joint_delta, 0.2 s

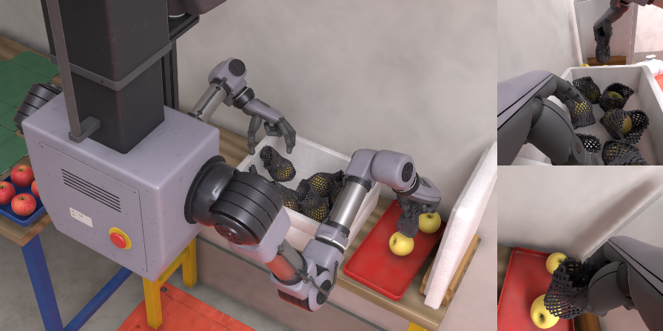R joints 19 12 99 -7 -86 30, 552 -391 154, 0 0 -100, 85 -53 0, 3, tips 14 37 125, 21 55 126, 5 55 125, -11 41 65, -27 37 58. L joints 36 -12 75 43 -99 -34, 554 5 156, -34 -35 -88, -49 86 -15, 82, tips 15 2 124, 25 -95 126, 5 -95 126, -11 -40 66, -27 -38 59. Torso joints 518. Base. Camera -654 -622 1376, 63 36 -69, 52 -85 3

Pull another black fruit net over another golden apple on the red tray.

R499500501499500500497t501502499i500497499m500499500r500500500l500500500 L473507566470456422499t500500500i500500500m500500500r500500500l500500500
